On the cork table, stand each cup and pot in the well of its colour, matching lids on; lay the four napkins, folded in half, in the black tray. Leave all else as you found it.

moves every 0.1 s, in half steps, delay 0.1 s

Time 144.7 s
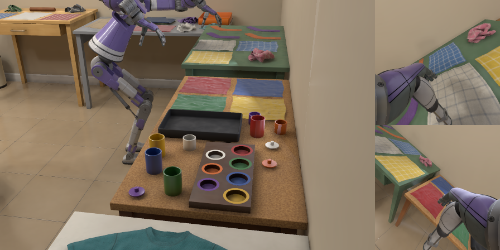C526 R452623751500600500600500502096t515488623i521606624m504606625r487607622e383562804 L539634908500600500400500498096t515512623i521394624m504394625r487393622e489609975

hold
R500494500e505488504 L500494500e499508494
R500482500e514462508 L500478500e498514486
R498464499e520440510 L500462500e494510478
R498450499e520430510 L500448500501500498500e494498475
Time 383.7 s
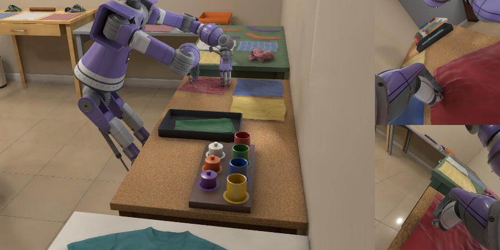C526 R503676760500600502523498597013t515533625i521561626m504561626r487562622e492622661 L545676743500600498506502600006t515464624i521444626m504442625r487441621e497610816

R502500501500502500500t500499500i500501500m500501500r500501500 L499500502503504500500t500501500i500497499m500499500r500499500
R500500503499502502500t500494500i500506500m500506500r500506500 L497500500503504500500t500506500i500493500m500494500r500494500
R500502503497504500500t500499500i500501500m500501500r500501500 Lt500502500i500498500m500498500r500499500
Rt500493500i500506500m500506500r500506500 L496502502500504500500t500507500i500493500m500493500r500493500
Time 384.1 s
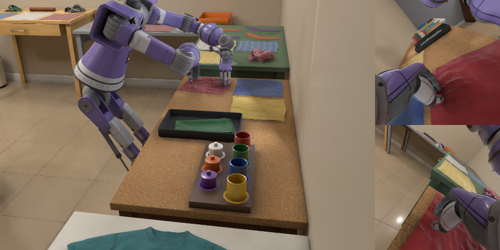C526 R503676761500600501524499597021t515529625i521565626m504565626r487566622e492622662 L545676743500600499509501600015t515468625i521439625m504438625r487438621e498610816

R500500500500504500500t501499500i500501500m500501500r500501500 L498500503502504501500t500502500i500498500m500498500r500498500
R502500501500504500500t501494500i500506500m500506500r500506500 L499500502502504501500t500506500i500493500m500494500r500493500
R502500501497504500500t500499500i500501500m500501500r500501500e505494504 L498500499503504500500t500502500i500498500m500498500r500498500
Rt500494500i500506500m500506500r500506500 L497502500501504498500t500507500i500493500m500493500r500493500
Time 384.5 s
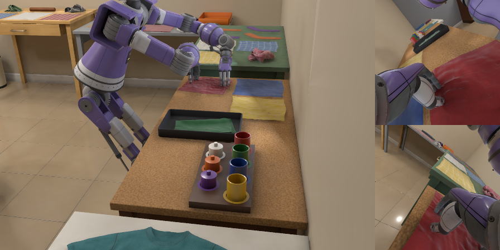C526 R503676761500600501527499596030t515525625i521569626m504569626r487570622e491622662 L544676744500600500511500599025t515473625i521433625m504433625r487432621e498610815

R502500501499502502500t500490500i500510500m500510500r500510500 L497500500500504500500t500511500i500490500m500490500r500490500
R502500501500502500500t500485500i500515500m500515500r500515500 Lt500516500i500485500m500485500r500488500
Rt500486500i500513500m500513500r500512500 Lt500515500i500485500m500485500r500487500
R499504502r500508499 L500504500r500490500
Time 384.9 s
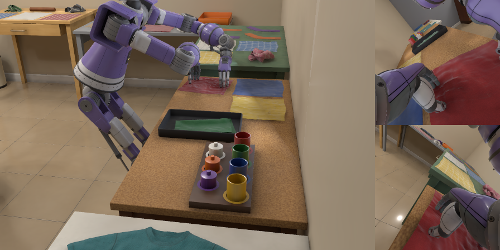C526 R503676761500600500529500596058t515511625i521584626m504584626r487584622e492621663 L544676744500600500513500599056t515488625i521418626m504418625r487419622e498610815

R497506500 L500506500
R500508500 L500508500i500499500
R501508498 L500508500
R501508498 L500508500
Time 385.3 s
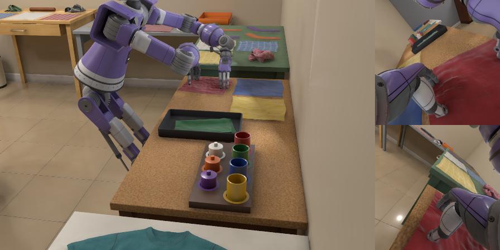C526 R503678761500600500529500596065t515506625i521587626m504587626r487588621e492622663 L544678744500600500513500599065t515493625i521413626m504413625r487413621e498611815

R500508500 L500508500
R500508500 L500508500
R500508500
L499506502
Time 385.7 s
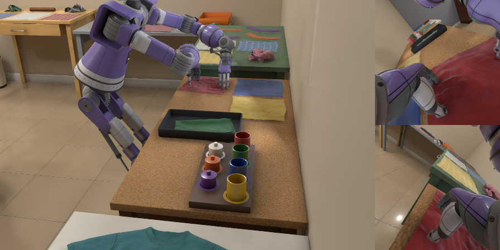C526 R503679761500600500529500596065t515506625i521587626m504586625r487588621e491623663 L544679744500600500513500599065t515493625i521413626m504413625r487413621e498612815

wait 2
R500506500 Lt501500500
Rt500502500i500499500m500498500r500497500 Lt501498500i500502500m500502501r500502500
Rt500504500m500499500r500494500 Lt501495500m500501500r500506500
Rt501513500i500495500m500496500 Lt501488500i500506500m500503500
Rt501522498i500490499m500494499 Lt501481499i500510500m500506500
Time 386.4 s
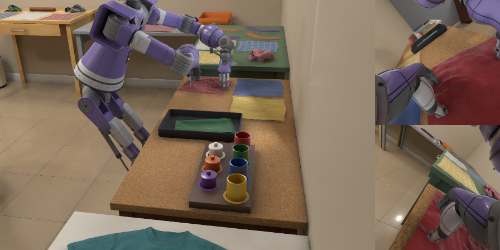C526 R503679761501600500529500596065t515506625i521586626m504586625r487585621e491623664 L544679744500600500513500599063t515492624i521414626m504414625r487415621e498612815

Rt502527496i500486499m501492499r500498500 Lt501479497i500511499m500507499r500502500
Rt502527495i500485498m501490499r500495500 Lt501480497i500512499m500508499r500504500
Rt501516496i500488498m500491499r500493500 Lt501489498m500507500r500506500
R500504497500500500500t500501500i500494499m500496500r500495500 Lt500499500i500505499m500504500r500504500
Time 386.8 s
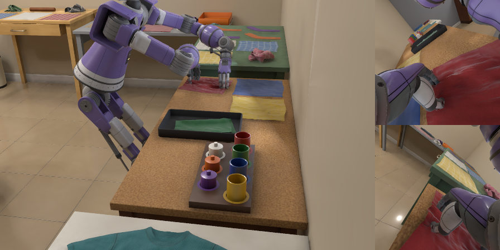C526 R503679761500600500528500596030t516532622i521575625m504578624r487581621e491623664 L544679743500600500513500599035t516472622i521423625m504421624r487420622e498612815

R500504497t499486503i500504501m500503501r500500501 Lt499511502i500499500m500499501r501500500
Rt498478504i500510502m500506502r500504500 Lt499517503i500495501m500496501r500497500
Rt499481503i500510502m500507502 Lt499514502i500494501m500496501
Rt499486502i500510501m500506501 L500506503t500510501i500494501m500496501r500498500
